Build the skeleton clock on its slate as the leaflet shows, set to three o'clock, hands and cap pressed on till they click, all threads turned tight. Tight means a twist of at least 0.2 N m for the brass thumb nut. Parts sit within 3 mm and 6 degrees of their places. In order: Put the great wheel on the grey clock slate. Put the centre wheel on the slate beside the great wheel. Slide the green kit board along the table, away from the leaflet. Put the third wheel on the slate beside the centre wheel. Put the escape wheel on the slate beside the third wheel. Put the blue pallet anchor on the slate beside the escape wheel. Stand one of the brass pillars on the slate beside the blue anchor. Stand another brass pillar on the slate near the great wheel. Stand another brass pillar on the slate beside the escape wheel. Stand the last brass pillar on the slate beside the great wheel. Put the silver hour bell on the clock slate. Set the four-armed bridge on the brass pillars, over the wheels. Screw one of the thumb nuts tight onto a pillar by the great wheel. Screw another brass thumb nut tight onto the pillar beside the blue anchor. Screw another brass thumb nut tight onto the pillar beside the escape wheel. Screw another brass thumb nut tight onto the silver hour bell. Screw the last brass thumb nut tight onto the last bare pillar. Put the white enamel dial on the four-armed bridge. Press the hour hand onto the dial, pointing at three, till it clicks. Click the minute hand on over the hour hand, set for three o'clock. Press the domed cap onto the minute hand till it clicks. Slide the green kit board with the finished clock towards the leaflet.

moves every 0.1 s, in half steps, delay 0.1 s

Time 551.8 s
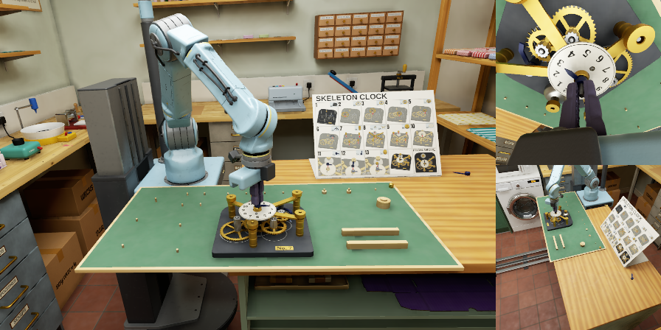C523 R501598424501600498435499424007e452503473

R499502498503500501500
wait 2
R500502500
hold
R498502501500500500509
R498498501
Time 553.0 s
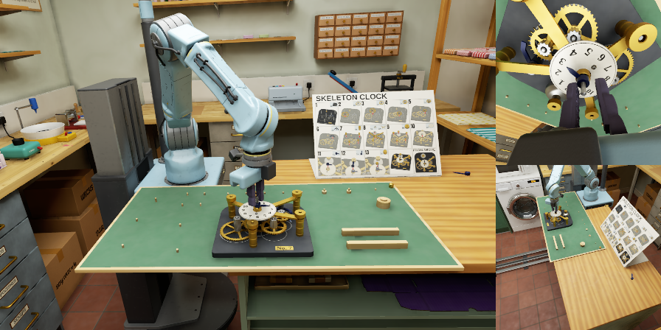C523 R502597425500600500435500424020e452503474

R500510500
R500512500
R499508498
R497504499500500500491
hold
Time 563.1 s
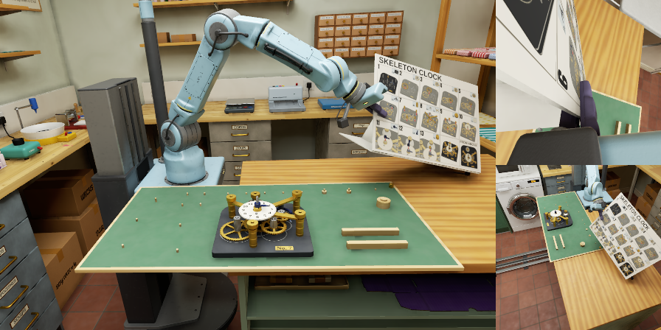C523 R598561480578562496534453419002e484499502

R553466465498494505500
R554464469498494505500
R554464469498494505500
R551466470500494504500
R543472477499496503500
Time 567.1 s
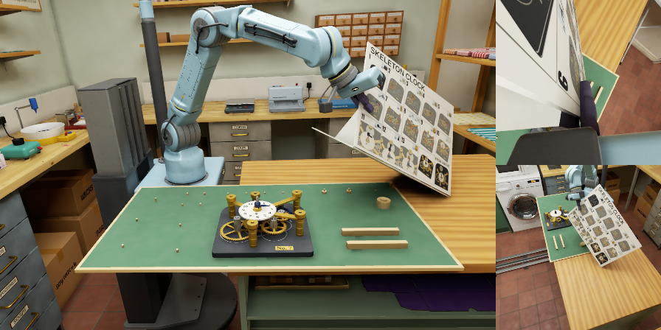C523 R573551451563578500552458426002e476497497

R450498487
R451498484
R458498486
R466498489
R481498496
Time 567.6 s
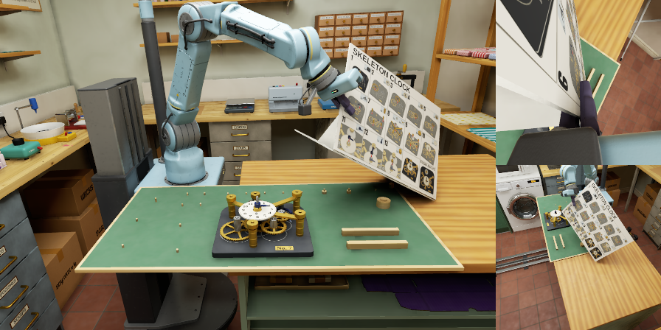C523 R560551447563578500552457426002e467494497

hold
hold
hold
hold
R504478500
R509458507500502500500
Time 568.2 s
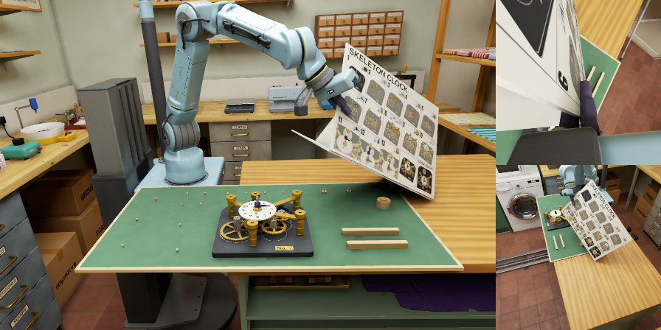C523 R559551446563578499552457426002e465493498

R516444520500506500500
R520440531500508500500
R528454545500508500500
R534472556502510499500
R534486562501510497500
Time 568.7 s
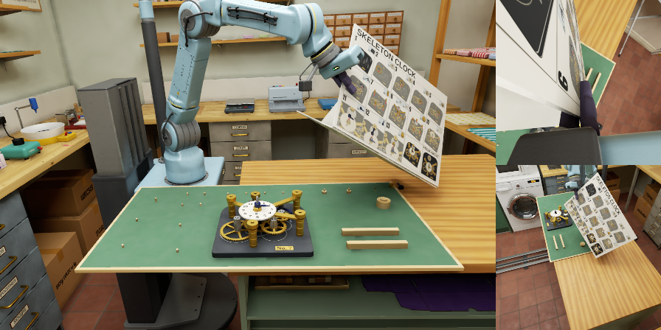C523 R563538453560580495549458424002e467491504

R530498563501508497500
R523508562502506495500
R520512563503506492500
R511518562505508490500
R506524560502508489500
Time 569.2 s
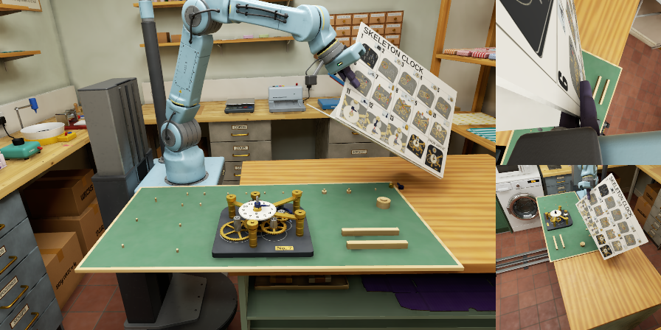C523 R571539470561578490541458419002e468489513

R500532562503508486500
R494540564503508484500
R489550562504508481500
R487558563503508480500
R486556554501508480500
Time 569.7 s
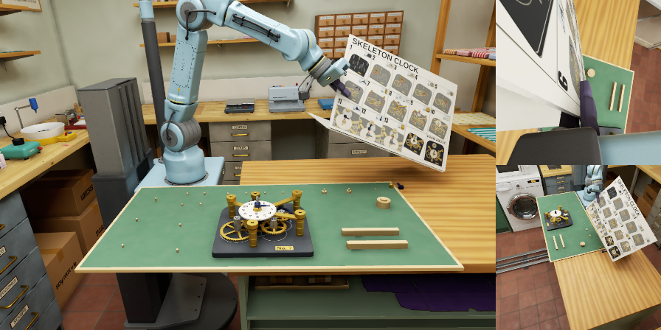C523 R570549487571569486528455415002e462486521

R487552550501506480500
R488550543500504483500
R490560547501506480500e518506485
R493568556500506478500e537510497
R494576562502504476500e557518498
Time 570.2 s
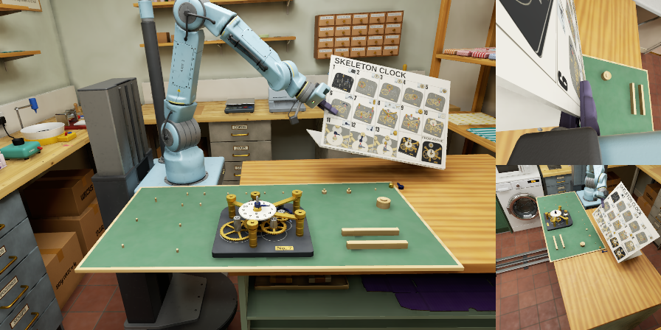C523 R566565499580556480513451413002e462486518

R493578550500504478500e575526500
R496578546499504479500e591534508
R499578543499504481500e599542518
R499570532499502485500e592546517
R499556520498502490500e572542505
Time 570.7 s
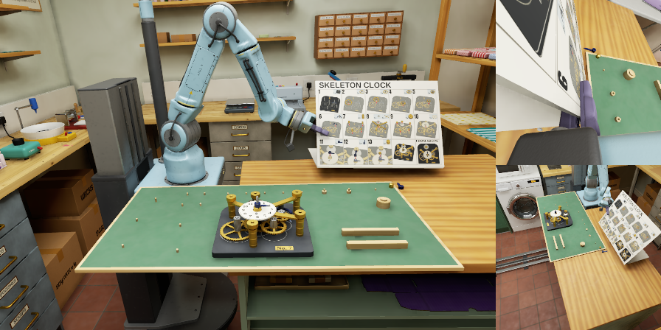C523 R565587514589539476498451413002e483494520

R500528506
hold
hold
R500496500
R500496500500500494500
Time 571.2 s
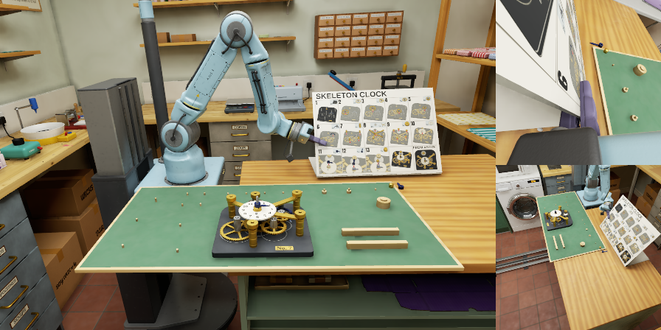C523 R565595516590536475496450413002e492499521

hold
R500506500
R500516500501502497500
R502518499
R502512499500500500510
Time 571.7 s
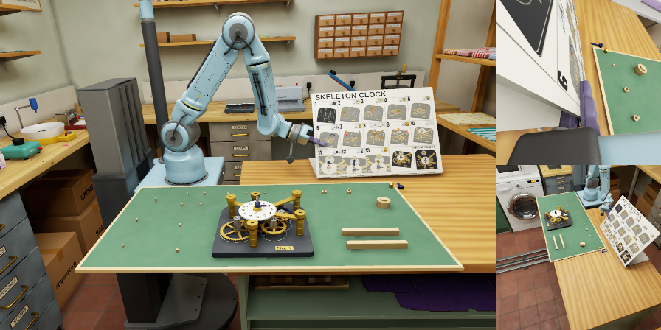C523 R565596516590535474495450413002e495501521

R500508500498500501509
hold
hold
hold
hold
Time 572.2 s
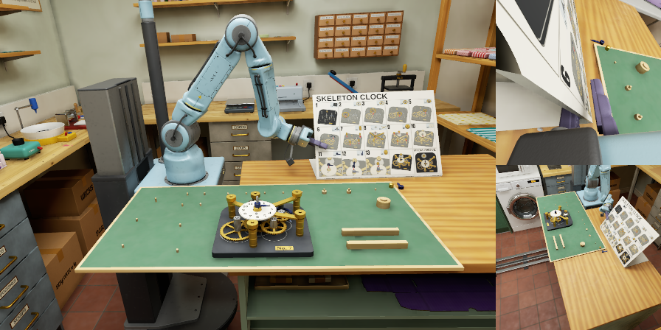C523 R565598516590536474495450414015e496502521

hold
R494498507
R486494514
R472478521
R466460528
R468446534
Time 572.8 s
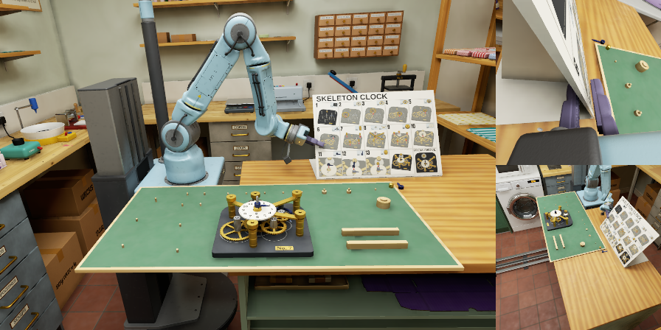C523 R562596519590536474495450414015e493500523

R474438538
R477432541
R479432540
R487438526506498500500
R497442508515496499510
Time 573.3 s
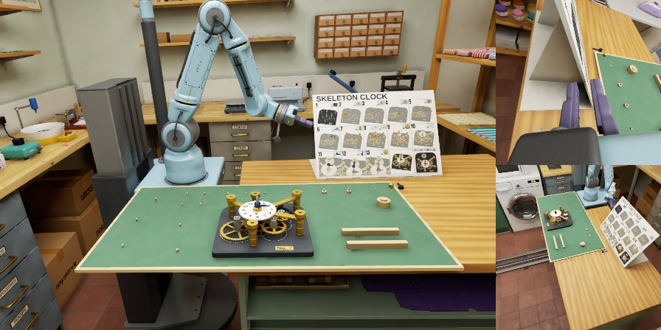C523 R554579529590536474495450414015e472488532

R503430501522494500500
R503412503526492501500
R506406500529492502500
R515414494527492505500
R521442488522494507500
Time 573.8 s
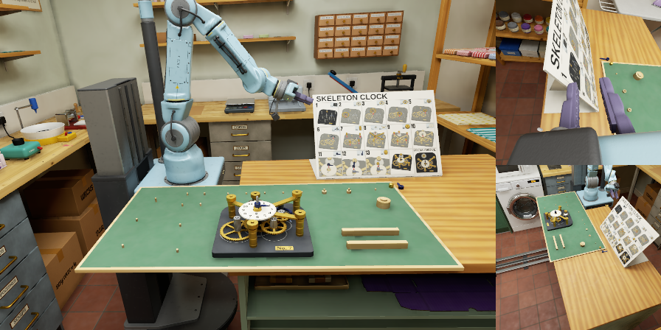C523 R554558531591540487500469405025e448482534

R523480483515498507500
R530500478513498506500
R531504480511498507500
R528504479511498507500
R533520475512498510500
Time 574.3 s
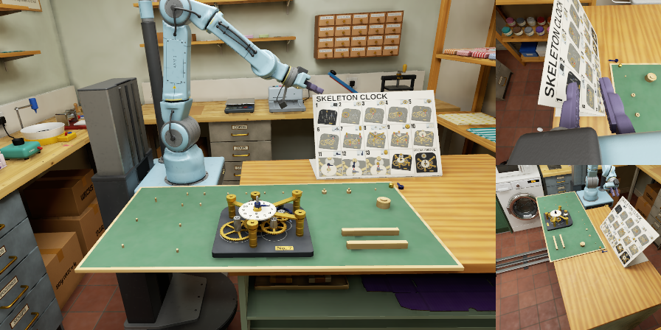C523 R561551526588547497505484401025e448482533

R542542469513500517500
R548556463514504520500e568518438
R552562457511508524500
R559570448508514527500
R564576448502516527500
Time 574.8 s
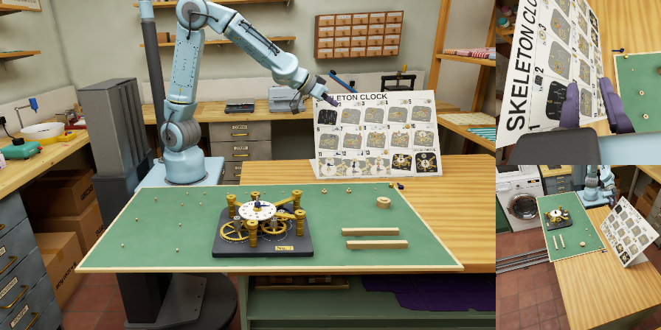C523 R572561517580560500504495400025e464486520

R559572452497518525500
R557570448494520524500
R559572448494522524500
R558570450496522523500
R558570450496522523500
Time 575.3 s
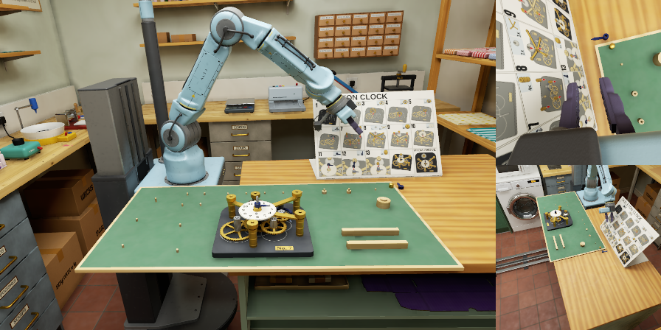C523 R590582503562577486487493401025e489499513

R558570450498522524500
R557568453503520525500
R557568453507516523500
R556566455512512521500
R553562461518506519500
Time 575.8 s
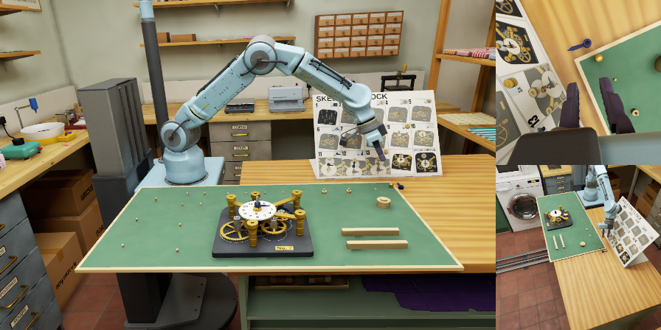C523 R606601489539589477471489405025e512521506

R548556463519502516500
R536542471516498509500
R527528481512498504500
R515514490507498502500
hold
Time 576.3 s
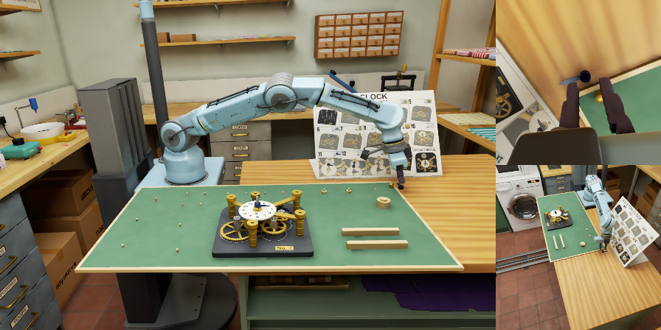C523 R617615481526596491470499405025e525547498

hold
hold
R498504501499512498500
R497510503499522498500
R497512503500516500500
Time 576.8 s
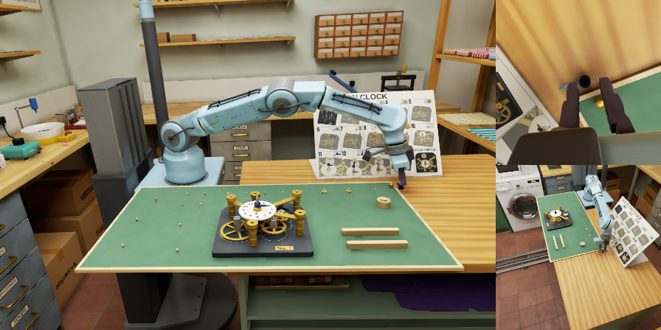C523 R618616481526596491468500405025e525549498

R501512502
R500512500
R500514500
R499512498
R499510496
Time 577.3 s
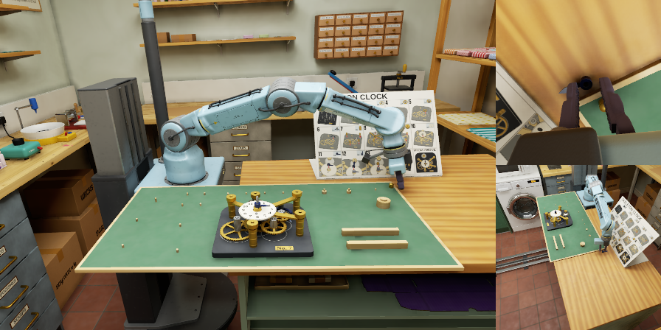C523 R617619481526596489461500408025e526549499

hold
hold
R500500500500500500475
hold
hold
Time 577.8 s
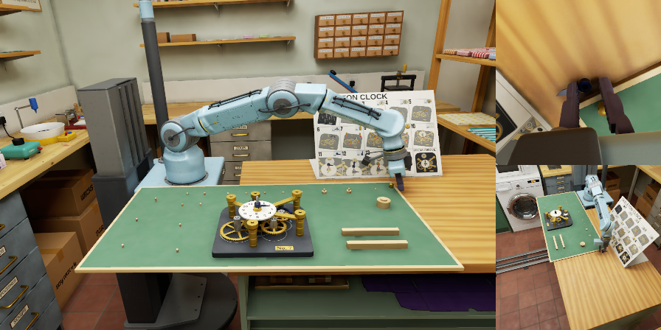C523 R617620481526596489461500408021e526550499

hold
hold
hold
hold
hold
R498476501
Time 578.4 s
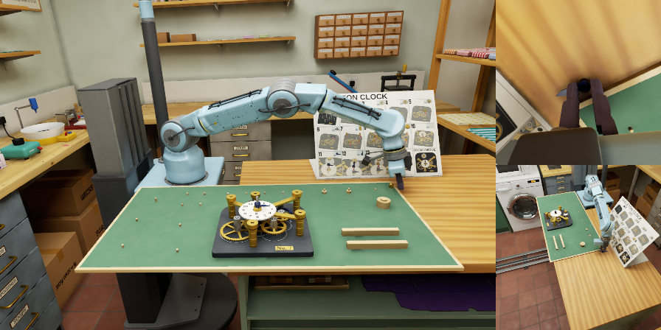C523 R617620481526596489461500408014e526550499

R492452497
R469436486e468444482
R445436474500498500500
R423444465500496500500
R409460462
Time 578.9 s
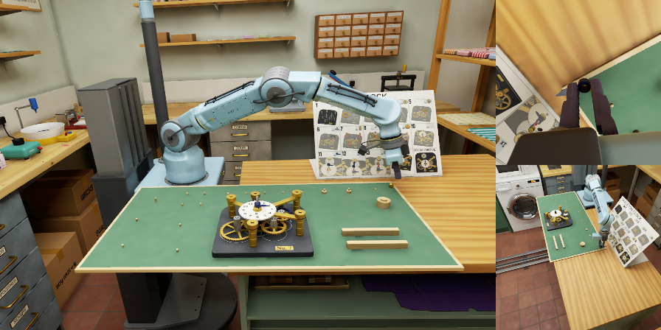C523 R611608478526596489461500408014e519538496

R405476457
R401482454501498502500
R402484456
R402484456500498500500
R402486456500496500500
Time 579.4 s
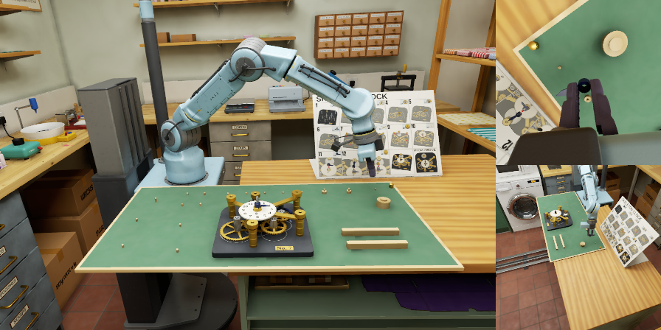C523 R585601466526596490463500407014e499518487

R404486455
R404484455e422464476
R402484456500498500500
R401486454
R402486456500498500500
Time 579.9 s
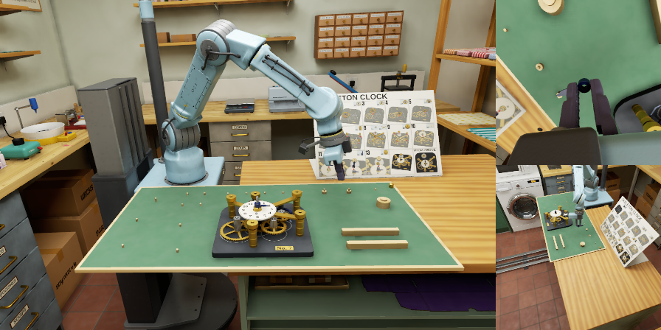C523 R558597453526596490465500406014e478507481

R405486457
R402484456501498502500
R404484455501496502500
R403486453
R401486454500498500500
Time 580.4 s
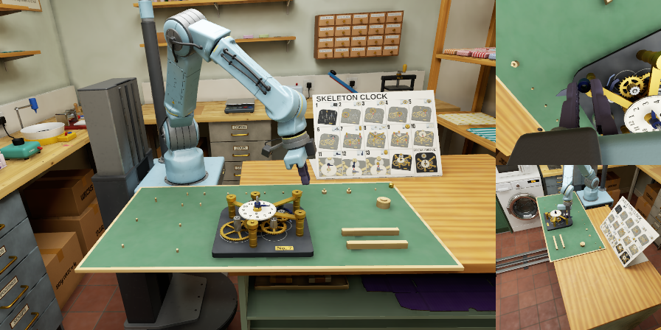C523 R532593440526596491468500405014e458500480

R405486457
R412490459500498500500
R420494464e442500494
R440502471502498499500e456504491
R458506480e473504491
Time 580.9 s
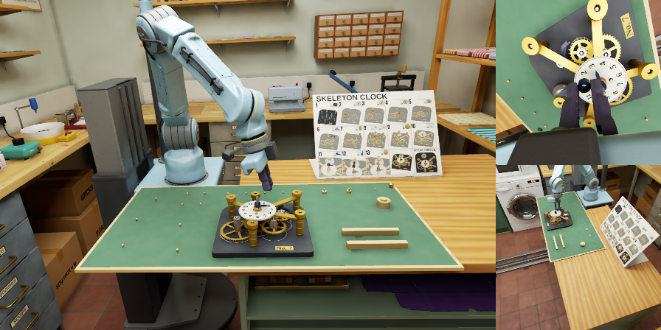C523 R507590428526596491469499405014e441498479

R481506490e488502496
hold
hold
hold
hold
